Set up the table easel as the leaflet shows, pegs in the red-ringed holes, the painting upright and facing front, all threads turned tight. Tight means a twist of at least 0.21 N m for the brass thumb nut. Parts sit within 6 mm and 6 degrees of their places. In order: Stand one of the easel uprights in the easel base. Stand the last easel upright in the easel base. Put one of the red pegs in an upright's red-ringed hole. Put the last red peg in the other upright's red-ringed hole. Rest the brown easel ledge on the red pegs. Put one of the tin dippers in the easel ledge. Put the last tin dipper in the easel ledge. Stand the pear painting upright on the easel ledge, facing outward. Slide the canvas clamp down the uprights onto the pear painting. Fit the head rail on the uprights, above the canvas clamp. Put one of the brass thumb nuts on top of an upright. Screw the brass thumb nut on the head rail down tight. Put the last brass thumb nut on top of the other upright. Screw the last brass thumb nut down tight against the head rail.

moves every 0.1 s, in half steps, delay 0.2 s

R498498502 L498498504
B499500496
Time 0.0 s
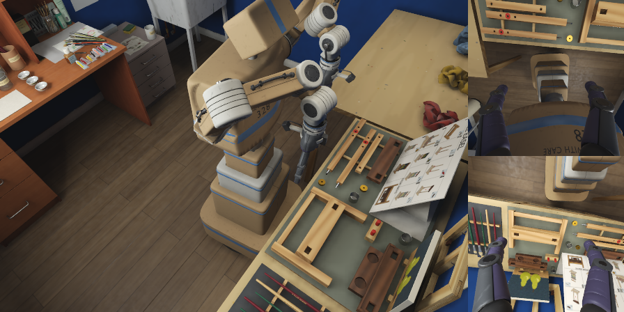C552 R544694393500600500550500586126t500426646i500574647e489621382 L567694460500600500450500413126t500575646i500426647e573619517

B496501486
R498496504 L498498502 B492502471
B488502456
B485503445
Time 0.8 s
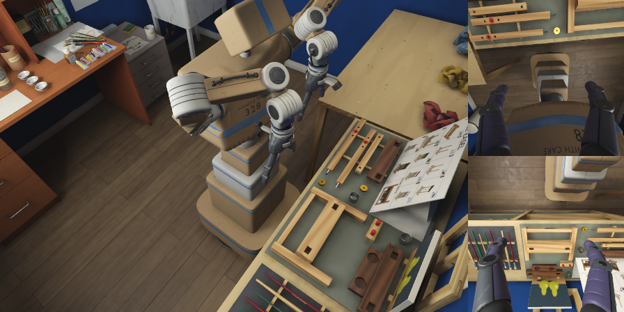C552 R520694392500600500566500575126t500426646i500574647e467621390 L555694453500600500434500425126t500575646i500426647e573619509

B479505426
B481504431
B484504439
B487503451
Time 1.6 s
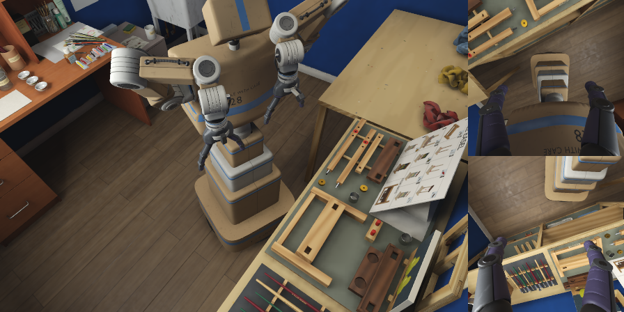C552 R478694402500600500588500548126t500426646i500574647e425621420 L531694447500600500412500452126t500575646i500426647e567619493

B494497475
B490496460
B486495447
B483495437
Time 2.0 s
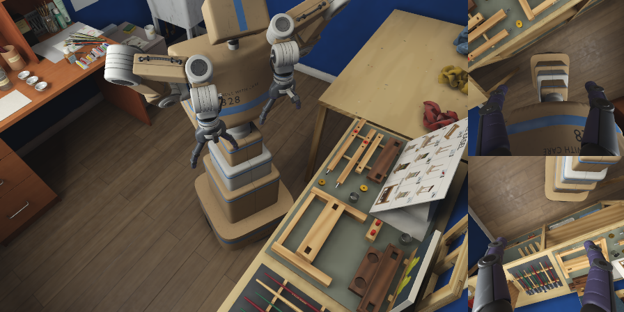C552 R469694404500600500591500542126t500426646i500574647e417621426 L526694446500600500409500458126t500575646i500426647e564619489

B481494429
B480493423
B480493422
B480493425
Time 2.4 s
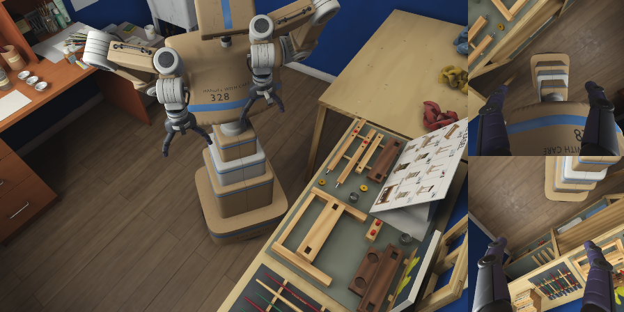C552 R444694416500600500597500523126t500426646i500574647e398621447 L508694445500600500403500476126t500575646i500426647e554619480

B481494430
B483494439
B486495448
B490496462
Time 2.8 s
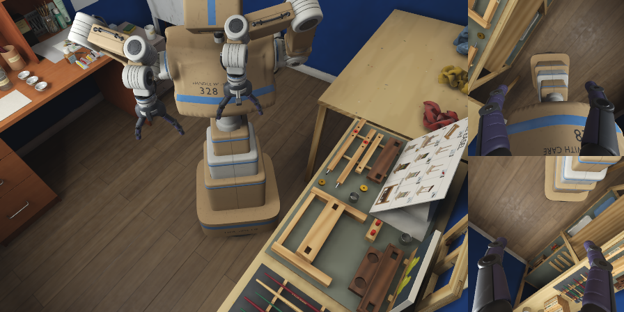C552 R424694430500600500600500505126t500426646i500574647e385621467 L492694448500600500400500494126t500575646i500426647e545619474

B494498476
B498499489
B498498489
B496495478
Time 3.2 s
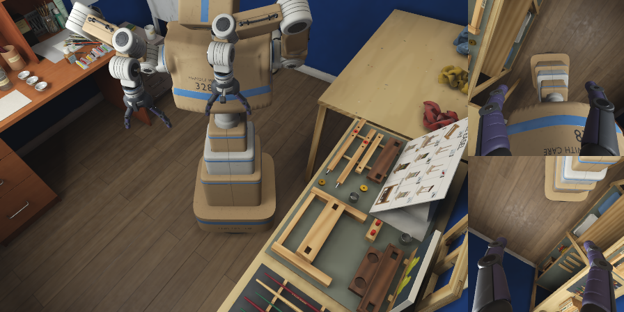C552 R414694440500600500600500495126t500426646i500574647e378621483 L483694450500600500400500504126t500575646i500426647e537619471

B494492464
B492489450
B489487438
B487485429
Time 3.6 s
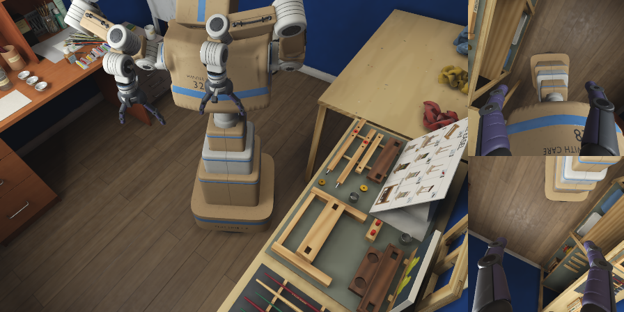C552 R404694448500600500599500486126t500426646i500574647e372621495 L474694452500600500401500514126t500575646i500426647e530619468

B486484424
B486484422
B487485424
B487485427
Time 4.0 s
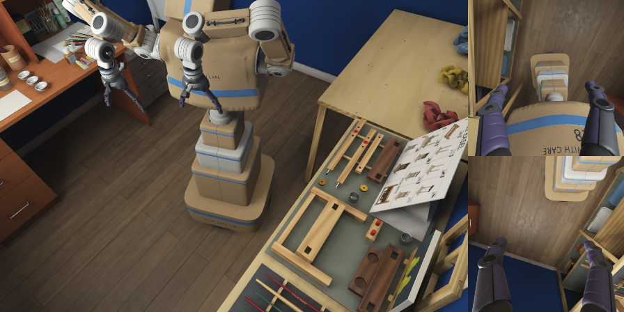C552 R384694471500600500594500466126t500426646i500574647e363621523 L454694460500600500406500534126t500575646i500426647e511619464

B488486435
B490488446
B493491457
B496494472
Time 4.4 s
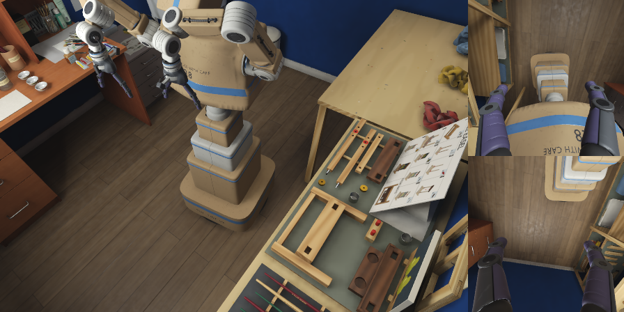C552 R372694492500600500587500450126t500426646i500574647e361621544 L439694470500600500413500550126t500575646i500426647e498619463

B498497487
hold
hold
hold
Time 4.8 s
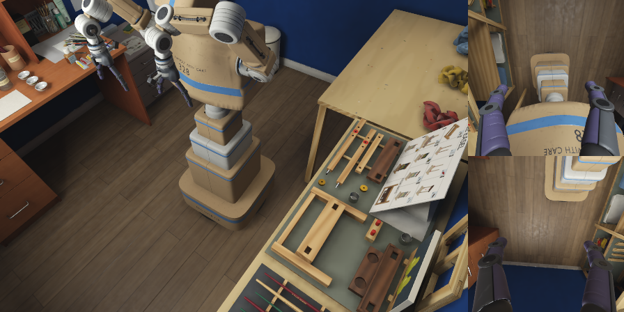C552 R368694501500600500583500444126t500426646i500574647e361621556 L433694474500600500417500556126t500575646i500426647e490619463

hold
hold
L505498506504502500500
L509496513512504501500
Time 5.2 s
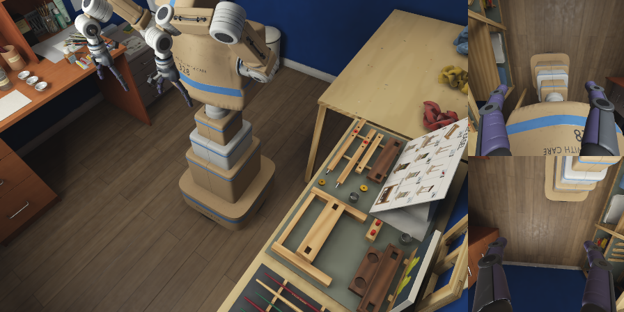C552 R368694501500600500583500444126t500426646i500574647e360621557 L433694474500600500417500556126t500575646i500426647e490619464

L517490526524508504500e516518454
L528482539539512504500e527532427
L536470543551516507500e537550408
L546456540558518512500e550568397
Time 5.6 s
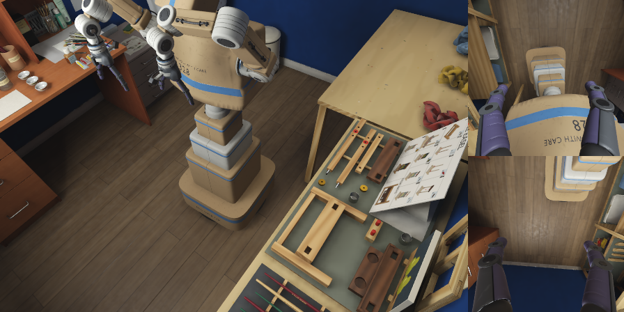C552 R368694501500600500583500444126t500426646i500574647e360621556 L436693479499599516420490559126t500575646i500426647e493622455

L557444527562518518500e566586391
L567438507564516522500e580600398
L577438486563512526500e595614408
L581446468555504527500e602616432
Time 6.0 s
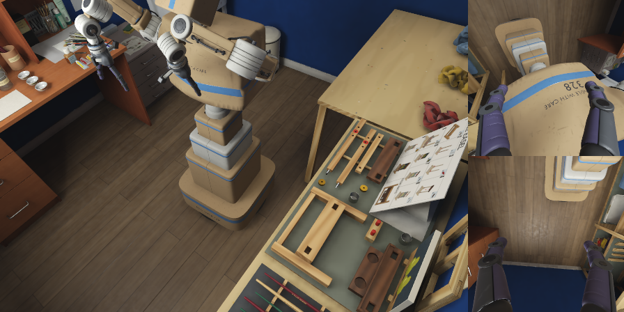C552 R368694501500600500583500444126t500426646i500574647e360621557 L446682486492583555431455557126t500575646i500426647e507639434

L588456455547498528500e612618451
L588472453539494526500e612608477
L584484457530490521500e604592498
L575494466520488516500e596570511
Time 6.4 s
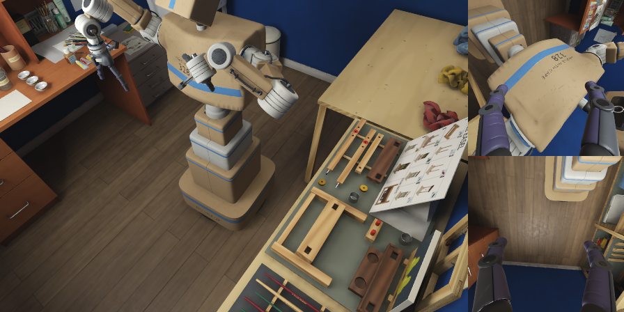C552 R368694501500600500583500444126t500426646i500574647e360621557 L461673479479560577442429539126t500575646i500426647e523656424

L564498476513488511500e580550518
L549502485507492507500e558530518
L531502493504494504500e535520513
L516500498
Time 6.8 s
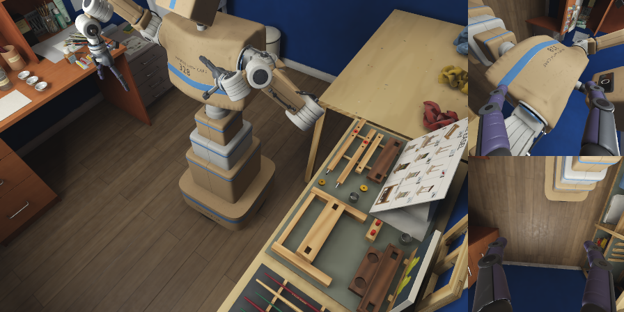C552 R369694501500600500583500444126t500426646i500574647e360621557 L475672472466546582448418524126t500575646i500426647e545673426

hold
hold
hold
hold
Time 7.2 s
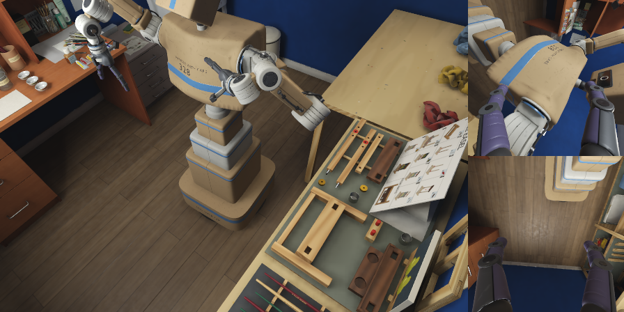C552 R368694500500600500583500444126t500426646i500574647e360621556 L478672471464545582448417522126t500575646i500426647e550675428

hold
L499496508
hold
hold
hold
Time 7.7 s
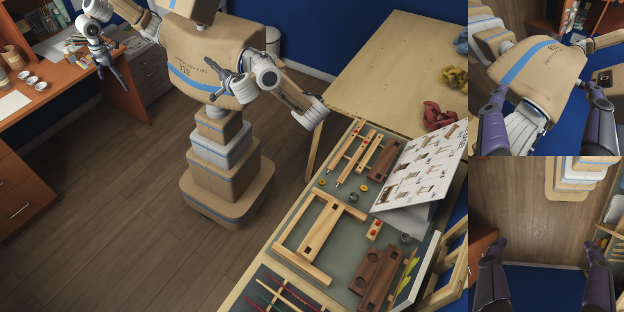C552 R369694501500600500583500444126t500426646i500574647e360621556 L478672471464545582448417522126t500575646i500426647e549675428

L501496506
L500484504501500506500
L500452502500502518500
L504406500498506538500
L520360502496510559500
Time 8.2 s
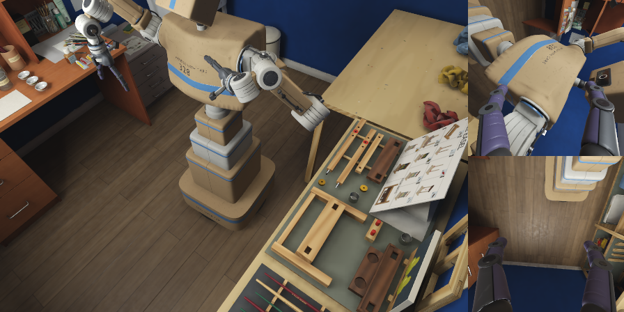C552 R369694501500600500583500444126t500426646i500574647e360621556 L478668471462543582453415523126t500575646i500426647e550675428

L553320507494516577500
L598300516489522594500
L651298527483528608500
L704316534476534619500
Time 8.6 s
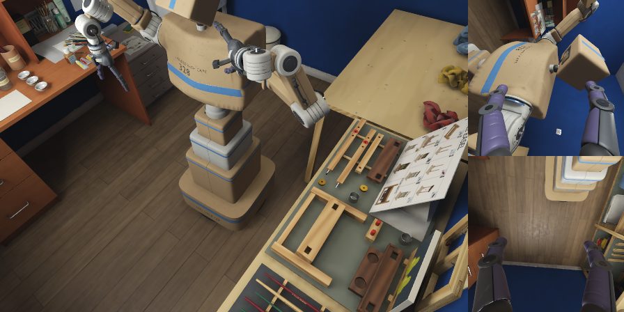C552 R368694501500600500583500444126t500426646i500574647e360621556 L485640471454529584493405529126t500575646i500426647e549672428

L745360536470538624500e500480504
L768416530466540624500e496486500
L765476516466538620500e492488499
L741522500465534614500e490484499
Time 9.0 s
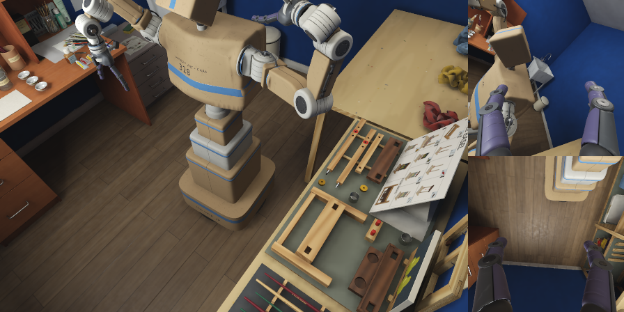C552 R369694501500600500583500444126t500426646i500574647e360621557 L528606478459509591570440538126t500575646i500426647e551666430

L706552488468530606500e490484499
L660566476475528591500e492488499
L616564472481524572500e490490497
L576552476485518552500e492490499
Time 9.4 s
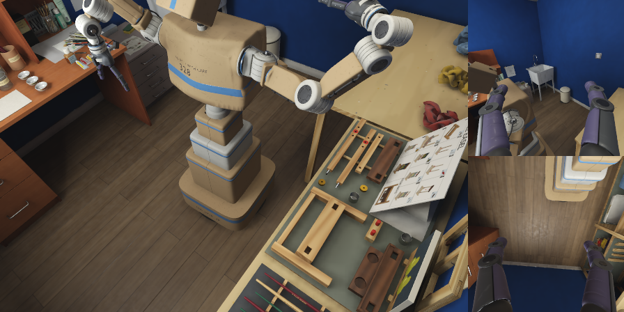C552 R369694500500600500583500444126t500426646i500574647e360621556 L578614476475504597594523524126t500575646i500426647e551662431

L543532484491512531500e492492499
L518514494495506515500
hold
L501498506498502500500
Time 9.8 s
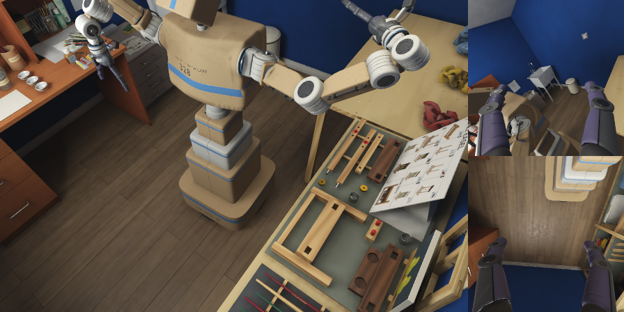C552 R369694500500600500583500444126t500426646i500574647e360621557 L589621472481505598587548514126t500575646i500426647e550661431

hold
hold
L503498506498502504500
L511504513496506519500
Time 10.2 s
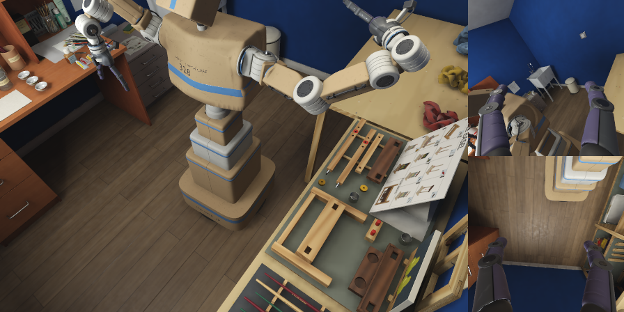C552 R369694501500600500583500444126t500426646i500574647e360621557 L589622472482505598587548513126t500575646i500426647e550661430

L528514523492514541500
L547532529488524563500
L567556531487534588500
L581588526486546606500
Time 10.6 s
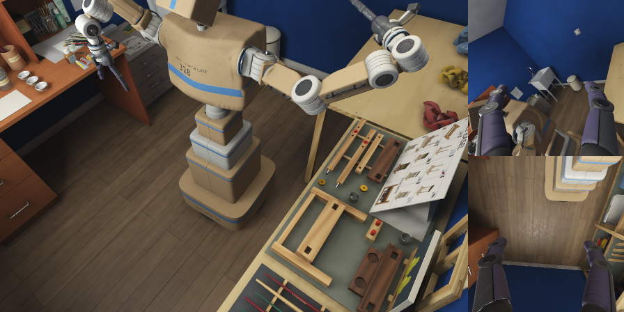C552 R369694501500600500583500444126t500426646i500574647e360621556 L595625476490506599571570503126t500575646i500426647e547659429

L590630511486560622500
L587676485485574636500e438490480
L564714455488584640500e428484485
L529742427490594638500e422484488
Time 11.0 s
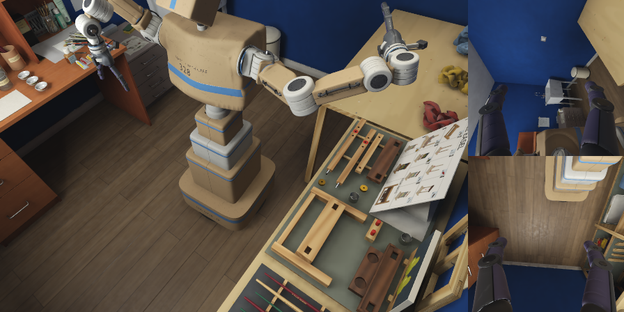C552 R369694501500600500583500444126t500426646i500574647e360621556 L613651477518519597493598482126t500575646i500426647e538658427

L483748407491596630500e425482493
L437746396490596622500e427482497
L402720401490590605500e434478503
L383684415489580590500e444480506
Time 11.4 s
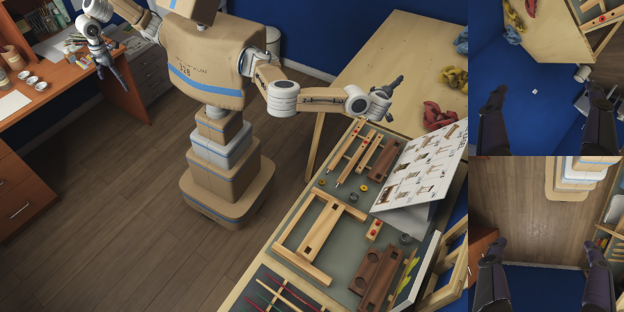C552 R369694500500600500583500444126t500426646i500574647e360621556 L613703459542554573414549514126t500575646i500426647e523656424

L385638437489564569500e456484506
L399600456491548553500e469486507
L431558475493530535500
L467526491496514517500
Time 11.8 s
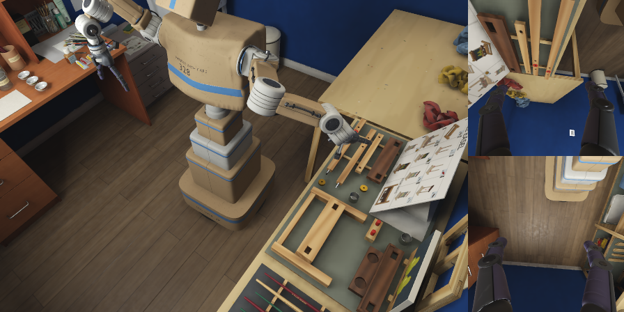C552 R369694500500600500583500444126t500426646i500574647e360621557 L590735443537578550417505555126t500575646i500426647e513654425

L492504499
hold
hold
hold
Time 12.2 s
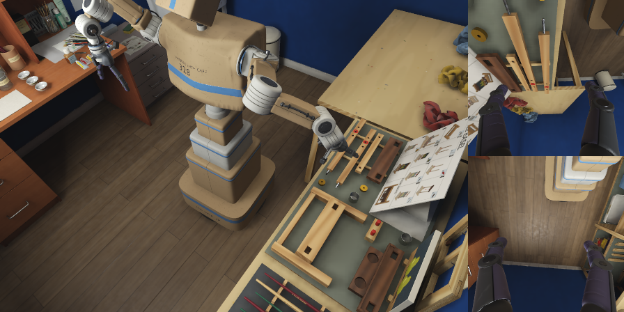C552 R369694501500600500583500444126t500426646i500574647e360621557 L586739441535582546420500560126t500575646i500426647e512653426

L500496504
hold
L500496502
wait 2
L510504515502502500500t500498500i500502500
L523516530504502500500t500488500i500512500
